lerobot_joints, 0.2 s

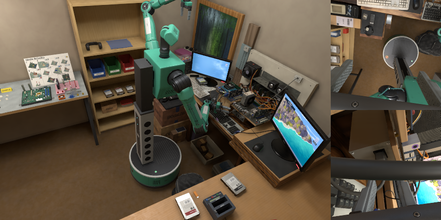R joints 19 23 -53 92 -57 -87 10, 617 -251 896, 78 -62 -7, 0 -12 99, 34. L joints -5 140 46 87 -34 115 -145, 391 315 1586, 0 0 -100, 0 -100 0, 110. Torso joints 748. Base. Camera -584 -1286 2068, 36 68 -64, 90 -43 5
{"right_j1.pos": 18.8, "right_j2.pos": 23.0, "right_j3.pos": -53.1, "right_j4.pos": 91.7, "right_j5.pos": -57.3, "right_j6.pos": -86.8, "right_j7.pos": 9.9, "right_grip.pos": 30, "left_j1.pos": -5.3, "left_j2.pos": 140.3, "left_j3.pos": 46.0, "left_j4.pos": 87.3, "left_j5.pos": -34.3, "left_j6.pos": 115.2, "left_j7.pos": -144.5, "left_grip.pos": 100, "t1.pos": 748.2, "forward.pos": 0.0, "left.pos": 0.0, "turn_left.pos": 0.0}

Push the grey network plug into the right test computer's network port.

{"right_j1.pos": 15.7, "right_j2.pos": 24.6, "right_j3.pos": -49.6, "right_j4.pos": 98.7, "right_j5.pos": -53.1, "right_j6.pos": -86.6, "right_j7.pos": 12.9, "right_grip.pos": 30, "left_j1.pos": -5.4, "left_j2.pos": 140.3, "left_j3.pos": 46.0, "left_j4.pos": 87.3, "left_j5.pos": -34.3, "left_j6.pos": 115.2, "left_j7.pos": -144.6, "left_grip.pos": 100, "t1.pos": 748.2, "forward.pos": 0.1, "left.pos": 0.0, "turn_left.pos": 0.0}
